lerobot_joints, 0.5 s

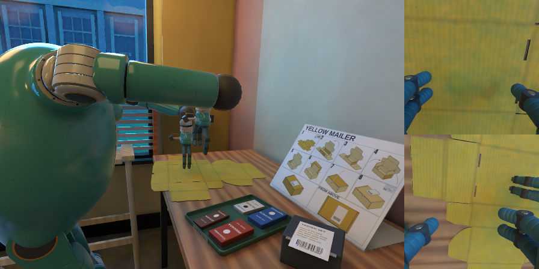R joints 88 40 -67 93 85 -87 -5, 480 -45 167, 2 8 -100, 26 96 9, 74, tips 0 -51 146, 12 40 143, -12 40 143. L joints 81 42 -78 83 81 -78 -57, 509 127 49, -1 1 -100, 43 90 1, 101, tips 0 60 145, 12 -58 147, -12 -58 147. Torso joints 472. Base. Camera -39 -792 401, 56 80 -20, 82 -57 3
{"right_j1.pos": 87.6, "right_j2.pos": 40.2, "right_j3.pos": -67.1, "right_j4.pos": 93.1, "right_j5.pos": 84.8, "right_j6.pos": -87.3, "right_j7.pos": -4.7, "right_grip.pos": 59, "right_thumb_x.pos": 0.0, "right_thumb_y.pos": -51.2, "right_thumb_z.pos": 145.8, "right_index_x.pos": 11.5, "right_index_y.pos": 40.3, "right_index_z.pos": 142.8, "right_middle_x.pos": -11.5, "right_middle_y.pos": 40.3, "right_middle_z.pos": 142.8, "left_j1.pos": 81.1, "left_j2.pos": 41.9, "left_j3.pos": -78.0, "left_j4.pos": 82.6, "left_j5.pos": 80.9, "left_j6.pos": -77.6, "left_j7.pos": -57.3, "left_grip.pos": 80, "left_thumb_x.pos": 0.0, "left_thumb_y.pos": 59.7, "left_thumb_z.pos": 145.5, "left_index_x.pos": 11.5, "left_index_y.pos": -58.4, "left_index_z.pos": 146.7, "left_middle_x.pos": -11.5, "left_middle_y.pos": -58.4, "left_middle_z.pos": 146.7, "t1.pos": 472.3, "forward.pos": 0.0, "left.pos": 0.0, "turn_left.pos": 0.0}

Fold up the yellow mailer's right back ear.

{"right_j1.pos": 75.2, "right_j2.pos": 42.1, "right_j3.pos": -69.4, "right_j4.pos": 87.8, "right_j5.pos": 75.8, "right_j6.pos": -75.1, "right_j7.pos": -6.0, "right_grip.pos": 34, "right_thumb_x.pos": 0.0, "right_thumb_y.pos": -30.0, "right_thumb_z.pos": 129.2, "right_index_x.pos": 11.5, "right_index_y.pos": 27.6, "right_index_z.pos": 130.5, "right_middle_x.pos": -11.5, "right_middle_y.pos": 27.6, "right_middle_z.pos": 130.5, "left_j1.pos": 80.0, "left_j2.pos": 41.3, "left_j3.pos": -78.4, "left_j4.pos": 82.0, "left_j5.pos": 79.7, "left_j6.pos": -76.1, "left_j7.pos": -57.8, "left_grip.pos": 79, "left_thumb_x.pos": 0.0, "left_thumb_y.pos": 58.9, "left_thumb_z.pos": 145.2, "left_index_x.pos": 11.5, "left_index_y.pos": -58.5, "left_index_z.pos": 146.1, "left_middle_x.pos": -11.5, "left_middle_y.pos": -58.5, "left_middle_z.pos": 146.1, "t1.pos": 472.4, "forward.pos": -0.1, "left.pos": -0.1, "turn_left.pos": 0.0}
